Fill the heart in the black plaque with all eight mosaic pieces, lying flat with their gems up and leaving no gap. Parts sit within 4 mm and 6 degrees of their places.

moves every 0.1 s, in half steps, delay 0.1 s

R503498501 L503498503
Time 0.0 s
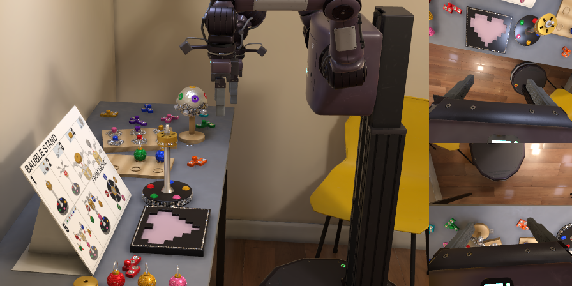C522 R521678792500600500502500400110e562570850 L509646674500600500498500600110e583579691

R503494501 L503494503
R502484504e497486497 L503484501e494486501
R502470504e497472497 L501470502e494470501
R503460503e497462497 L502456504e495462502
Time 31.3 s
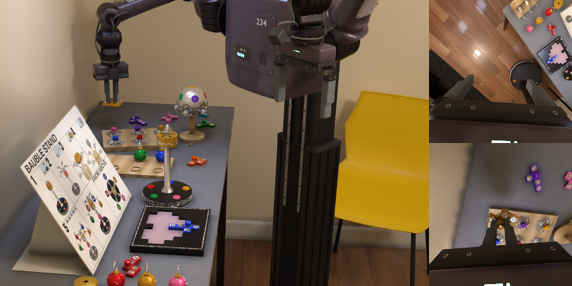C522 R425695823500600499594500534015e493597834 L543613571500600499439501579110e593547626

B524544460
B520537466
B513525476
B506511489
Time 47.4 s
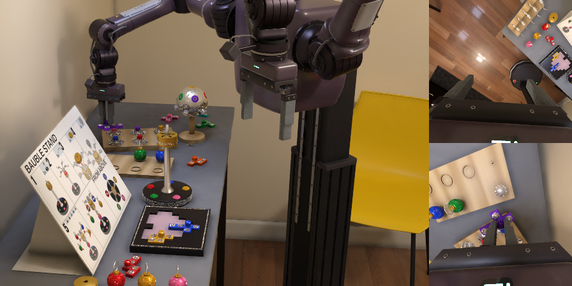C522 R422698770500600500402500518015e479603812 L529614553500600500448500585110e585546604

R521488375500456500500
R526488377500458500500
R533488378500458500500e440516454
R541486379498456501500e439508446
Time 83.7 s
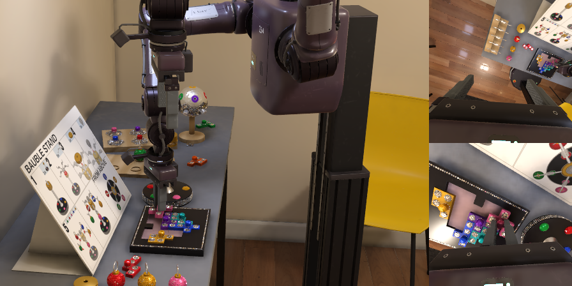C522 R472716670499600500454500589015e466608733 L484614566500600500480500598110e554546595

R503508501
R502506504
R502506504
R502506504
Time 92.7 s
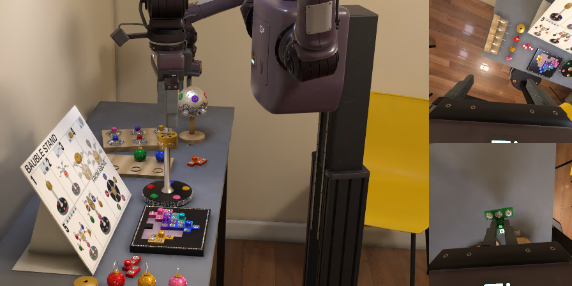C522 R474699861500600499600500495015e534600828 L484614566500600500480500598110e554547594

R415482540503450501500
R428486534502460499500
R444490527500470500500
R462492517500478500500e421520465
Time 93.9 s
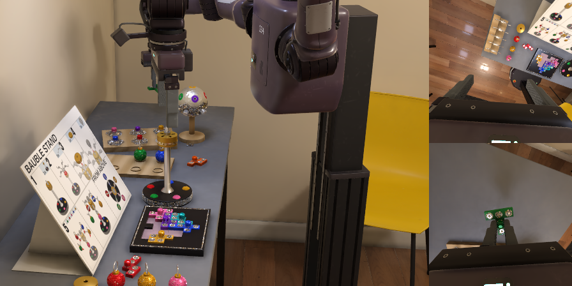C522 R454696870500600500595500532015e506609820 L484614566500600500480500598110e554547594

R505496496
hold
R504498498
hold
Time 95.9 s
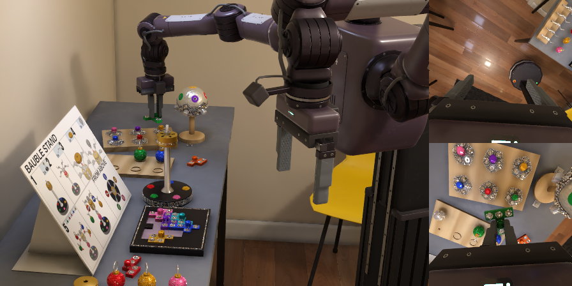C522 R459695785500600501588500548015e518609747 L542614491500600500463500593110e605547532

hold
hold
hold
hold
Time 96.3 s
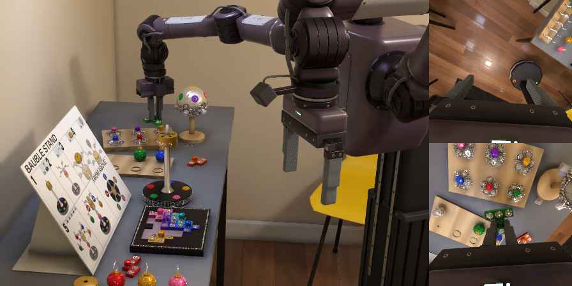C522 R459696786500600500588500548015e519609746 L541614493500600500463500593110e605547532

hold
hold
hold
hold
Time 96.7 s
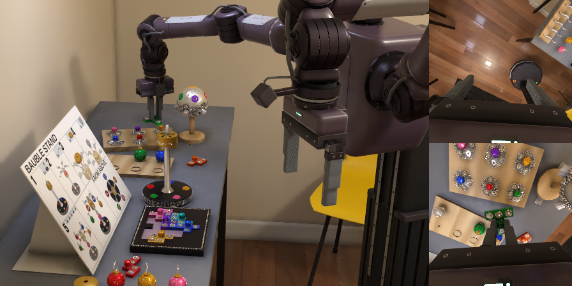C522 R459695786500600500588500548015e519609746 L542614491500600500463500593110e606547532

hold
R517492484500496500500
R534484463500492500500
R552482449501490502500 L507500497
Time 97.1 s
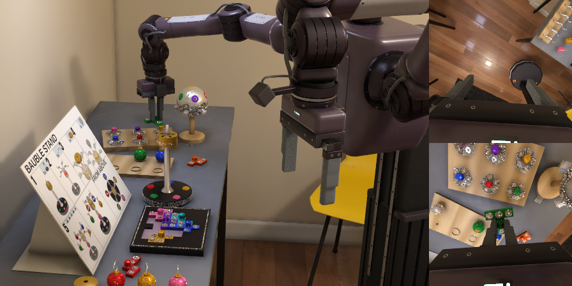C522 R464694781500600501586500551015e527606751 L541614492500600500463500593110e605547532

R560486438498486501500
R563488430497484499500
R571490418499482498500
R579492406498480501500e581464515
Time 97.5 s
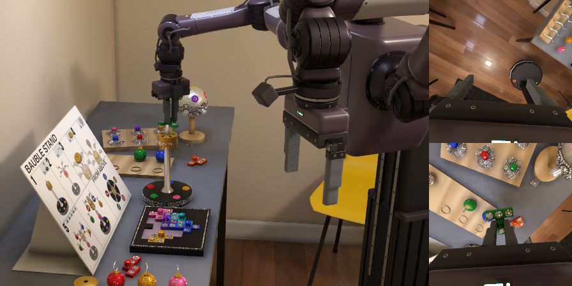C522 R479692765499600501579500562015e546600758 L542614492500600500463500593110e605547532

R583492400498478501500e571462508
R580492395499478498500
R568494387497478499500
R555500382497478499500
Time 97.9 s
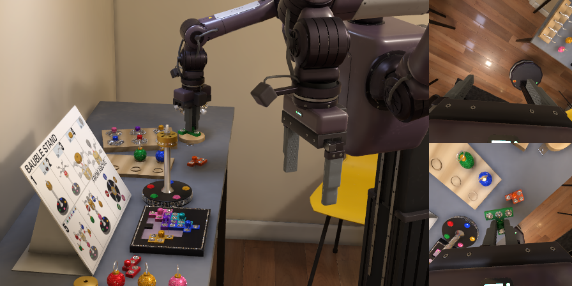C522 R495690741499600500568500574015e560594759 L542614492500600500463500593110e605547532

R535504377499478498500
R517506375499480498500e454522501
R501510373499480498500
R488512374500478500500
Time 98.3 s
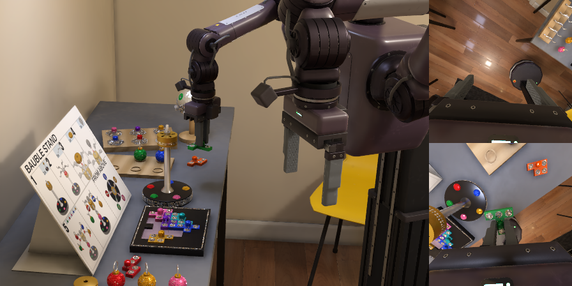C522 R497692716500600500557500582015e551597759 L542614492500600500463500593110e605547532

R478512376500478500500
R468512379498480501500
R459516383497480499500
R453518383500478500500
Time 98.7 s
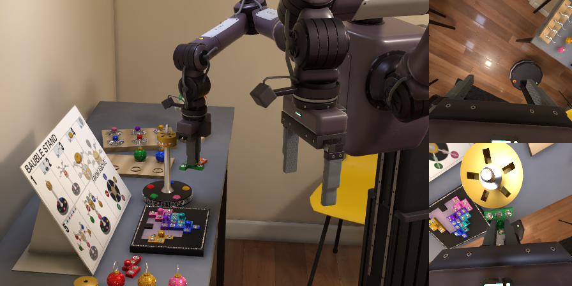C522 R489696686500600500540500591015e526607750 L542614492500600500463500593110e605547532

R452518386500478500500e388536414
R451520384498480501500e397512406
R451524384499480503500e406492395
R452528392501478502500e418490388
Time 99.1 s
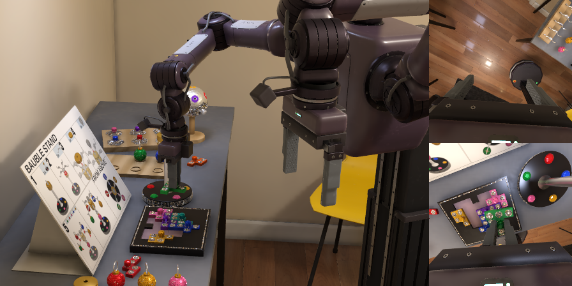C522 R477701660500600500525500597015e502611729 L542614491500600500463500593110e606547532

R457536403499480503500e438502394
R464544420498484501500e459516411
R481540452498490501500
R494532481498494501500
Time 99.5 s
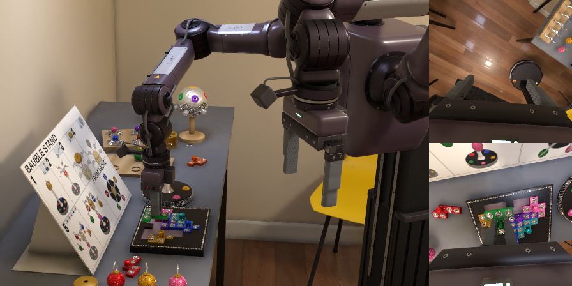C522 R471709645500600501515499599015e492613710 L542614491500600500463500593110e606547532

R499518498
hold
hold
hold
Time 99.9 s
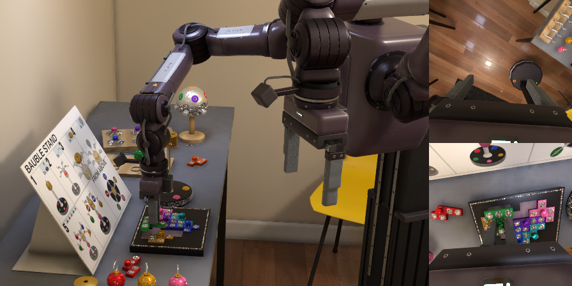C522 R470712645500600500514500599015e492614710 L542614491500600500463500593110e606547532

hold
hold
R502500504
hold
R502498504
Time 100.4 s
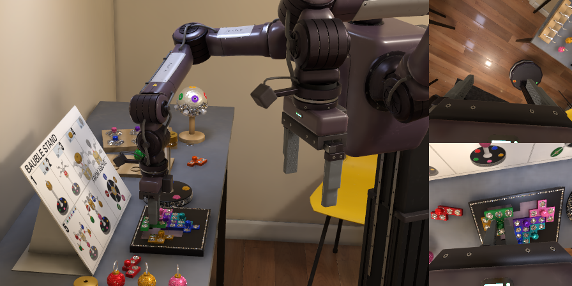C522 R470712645500600500514500599015e492614710 L542614491500600500463500593110e606547532

R502498504
hold
hold
R503502501
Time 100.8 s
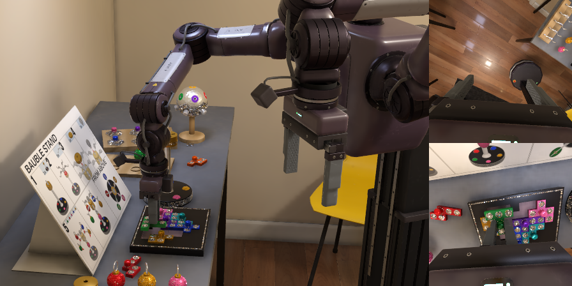C522 R470712645500600500514500599015e492614710 L542614491500600500463500593110e606547532

R503506501
R502508499
R502510499
R501510502
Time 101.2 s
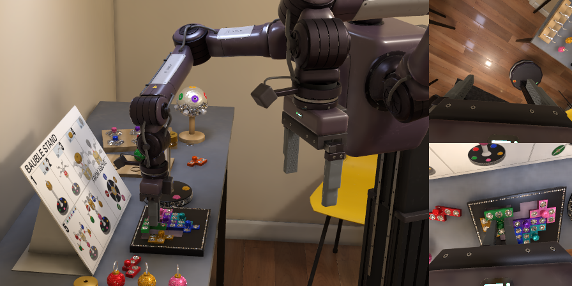C522 R471714645500600500514500599015e492615709 L542614491500600500463500593110e606547532

R502510504
R501510502
R503510501
R503510501
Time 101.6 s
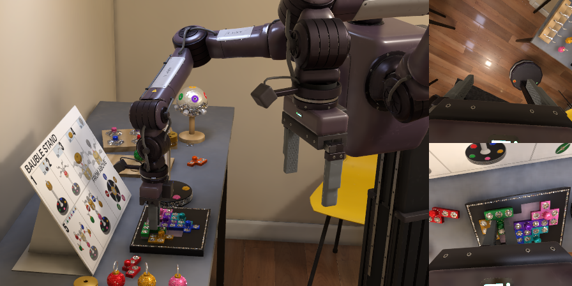C522 R471717645500600500514500599015e492616709 L542614491500600500463500593110e606547532

R501508502
R501506502
R501506502
R501504502
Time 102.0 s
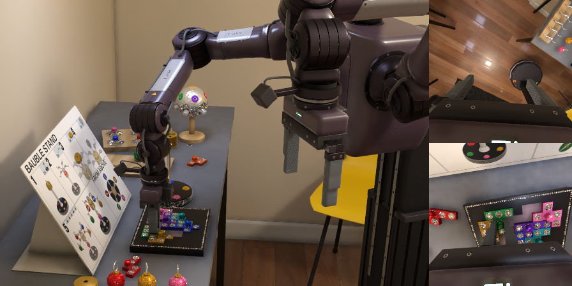C522 R470718645500600500514500599015e492617708 L542614491500600500463500593110e606547532

R501502502
R501502502
hold
hold
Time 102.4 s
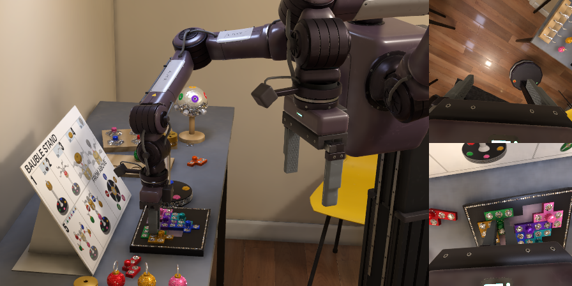C522 R470719645500600500514500599015e492617708 L542614491500600500463500593110e606547532

R501502502502500499511
hold
hold
hold
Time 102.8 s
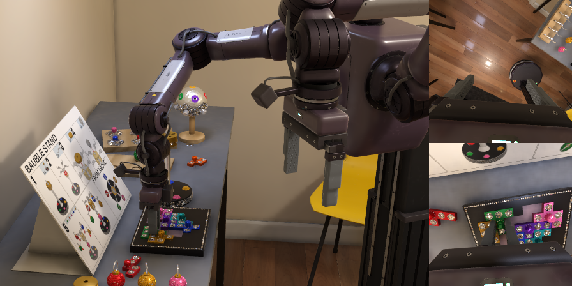C522 R470719645500600501514499599026e492617708 L542614491500600500463500593110e606547532

R503498501
hold
hold
hold
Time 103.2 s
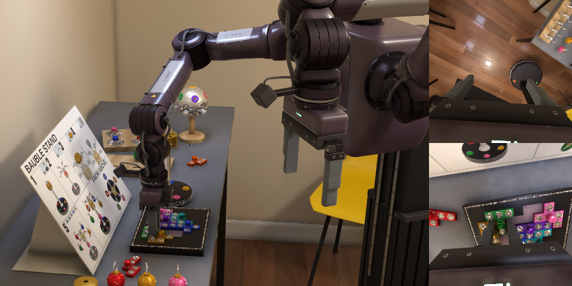C522 R470719645500600501514499599026e492617708 L542614491500600500463500593110e606547532

hold
R500478500
R498456490
R484458450498504501500
R472472412500506500500
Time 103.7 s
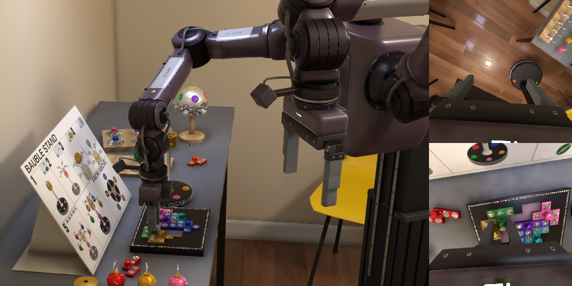C522 R469713642500600500515500599026e491615705 L542614491500600500463500593110e606547532

R464484394500508500500
R462496390500508500500
R467512401500508500500
R473522418498508501500
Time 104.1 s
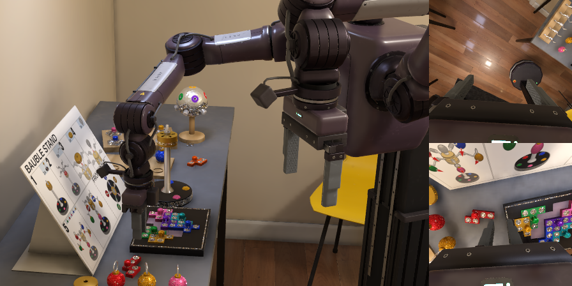C522 R461711619501600500520499598026e489617679 L542614491500600500463500593110e606547532

R483526453
R494526485499502503500
R498518501
hold
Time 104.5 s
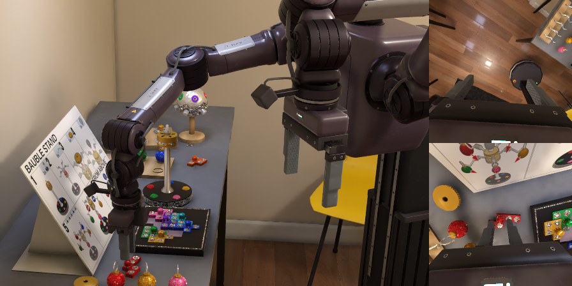C522 R458717609500600500524500597026e491620670 L542614491500600500463500593110e606547532

R502498504500500500500
hold
R503500501
R501510502
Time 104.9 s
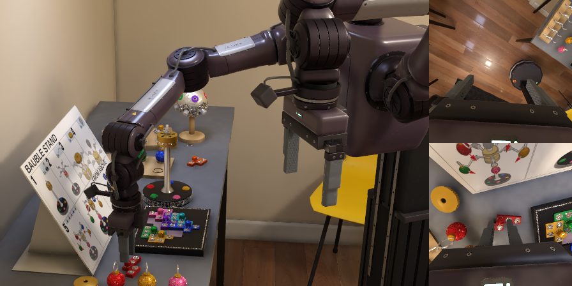C522 R458717609500600500524500597026e491620670 L542614491500600500463500593110e606547532

R502518504
R502520504
R502516504
hold
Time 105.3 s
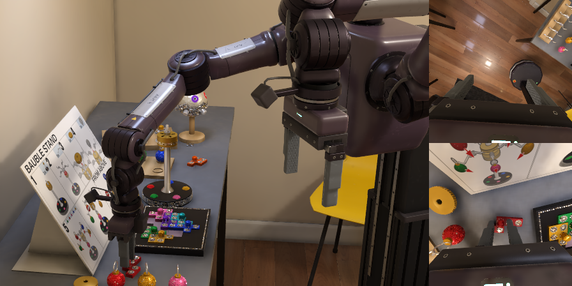C522 R458721609500600500524500597026e492622668 L542614491500600500463500593110e606547532

hold
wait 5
R502498504500500500475
hold
hold
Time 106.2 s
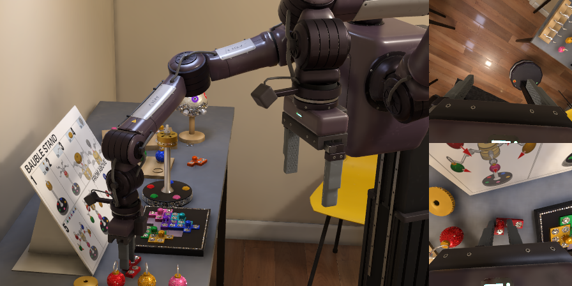C522 R458722609500600500524500597019e492622668 L542614491500600500463500593110e606547532

hold
hold
hold
hold
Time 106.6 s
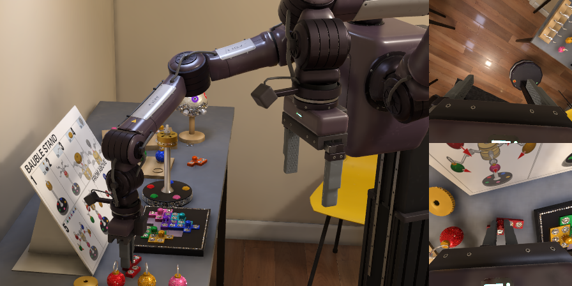C522 R458721609500600500524500597014e492622668 L542614491500600500463500593110e606547532

hold
R503476503500502500500
R502452505500512500500
R505442517500542500500e491476528
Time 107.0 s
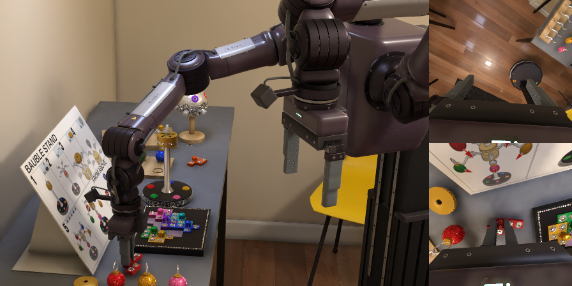C522 R458716609500600500527500596014e491620670 L542614491500600500463500593110e606547532

R511446535500574500500e489480544
R512454547500586500500e490472551
R515466559499588498500e491466559
R517474563499590498500e494470560
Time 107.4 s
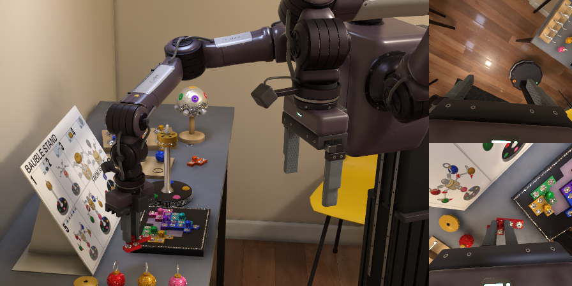C522 R460706619499600500578501562014e488614684 L542614491500600500463500593110e606547532

R518480566500590500500e499474557
R518482566500590500500e504484557
R521488567499590498500e506484558
R521492567499588498500e508490558
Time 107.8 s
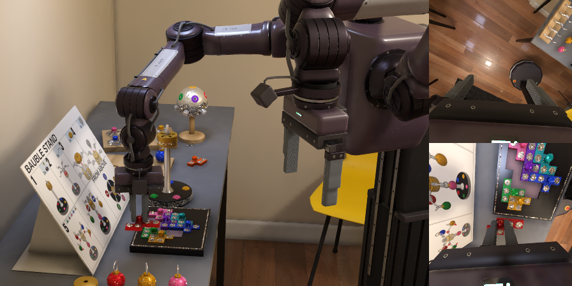C522 R464703633500600500600500498014e489609699 L542614491500600500463500593110e606546531

R518490566500588500500e513498558
R519496568500590500500e517502558
R518500566500590500500e520498555
R520510565499590498500e520500550
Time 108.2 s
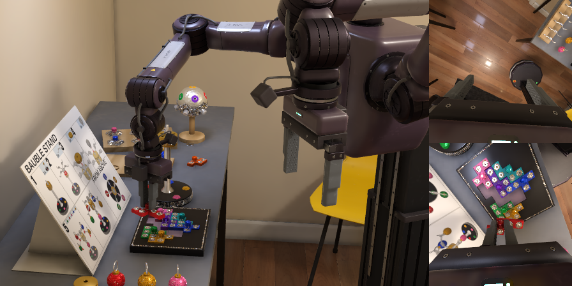C522 R468702648500600500576500435014e493608713 L542614491500600500463500593110e606546532

R519520562499588498500
R516528552500582500500
R513534540500572500500
R507532521500548500500
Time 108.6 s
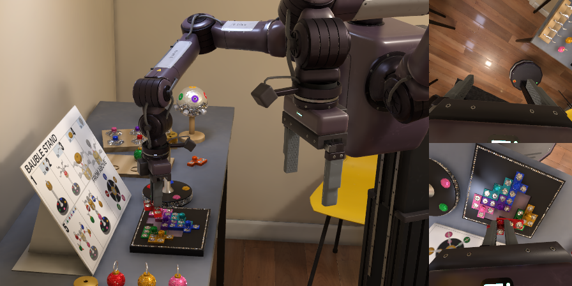C522 R471709660500600500518500402014e498611722 L542614492500600500463500593110e606547532

R503524507500528500500
R503512501
hold
R501498502500500500500
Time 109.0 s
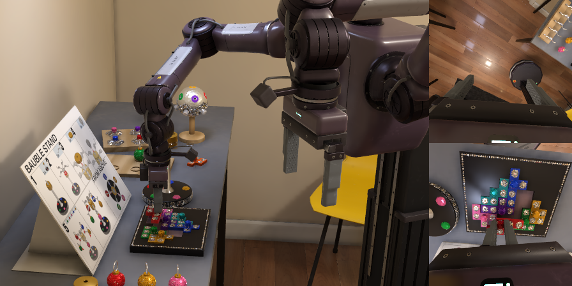C522 R471712660500600500510500401014e498613723 L542614491500600500463500593110e606547532

hold
hold
R503504501
R504508500
R505510502
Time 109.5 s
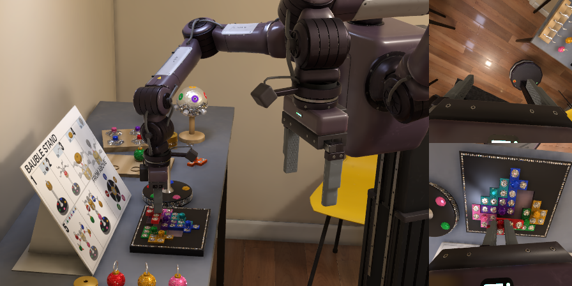C522 R472713660500600500510500401014e498614722 L542614491500600500463500593110e606547532

R503510503
R501510502
R501510502
R503510501
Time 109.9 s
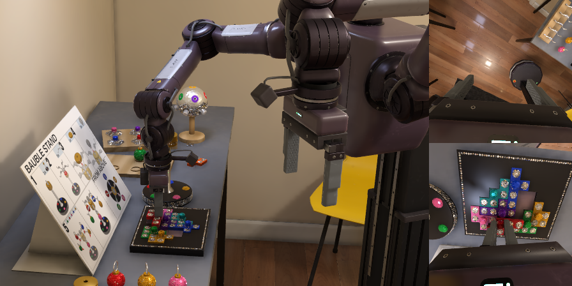C522 R472715660500600500510500401014e498615722 L542614491500600500463500593110e606547532

R503510501
R501510502
R500508500
R501506502
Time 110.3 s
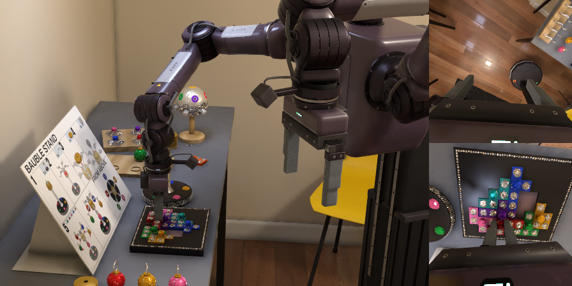C522 R472718660500600500510500401014e498616721 L542614491500600500463500593110e606547532

R501504502
R503504501
R503502501501502502500
hold
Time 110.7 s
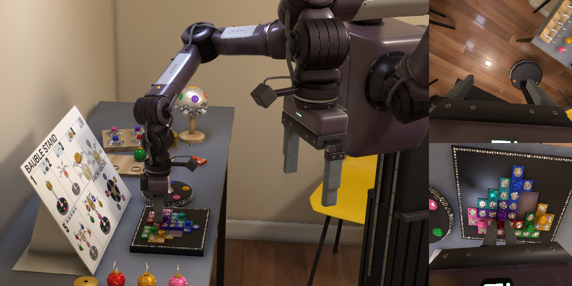C522 R472719660500600500510500400014e498616721 L542614491500600500463500593110e606547532

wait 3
R500500500
hold
R500500500500500500500
hold
hold
R500500500500500500512
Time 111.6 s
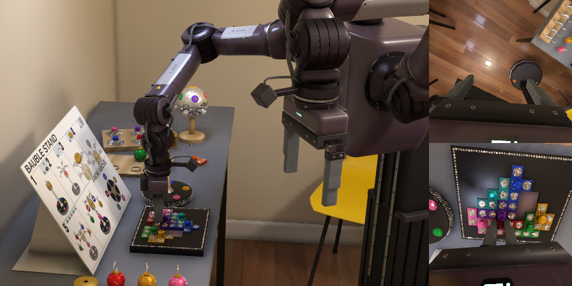C522 R472719660500600500510500400014e498616721 L542614491500600500463500593110e606547532

hold
hold
hold
hold
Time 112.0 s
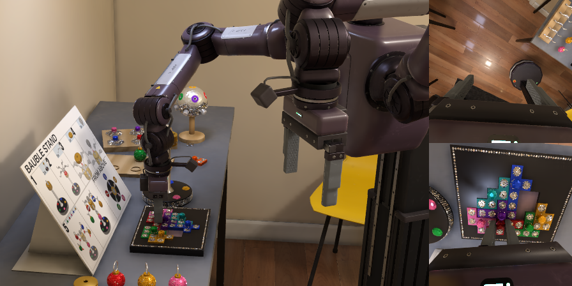C522 R471719660500600500510500400026e497616721 L542614491500600500463500593110e606547532

hold
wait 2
R504474505500496500500e499484503
R511452510500486500500
R539450538500466500500
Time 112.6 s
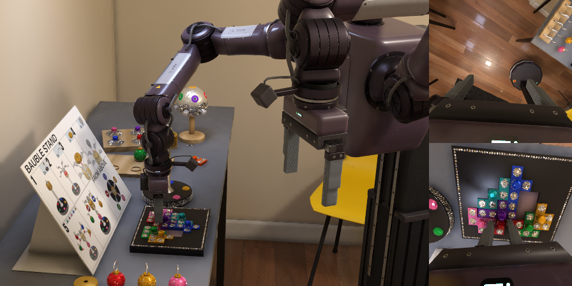C522 R472715660500600500512500401026e498613723 L542614491500600500463500593110e606546532

R568458569500446500500
R581474584500438500500
R588490590500436500500
R584500592500436500500
